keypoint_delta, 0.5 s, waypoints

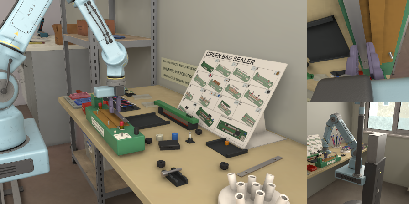R -134 337 1073, 0 100 1, -90 0 -45, 14. Base. Camera 417, 0 28 96, 100 0 0

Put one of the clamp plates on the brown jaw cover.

R500506501487501491513501504 B500499500
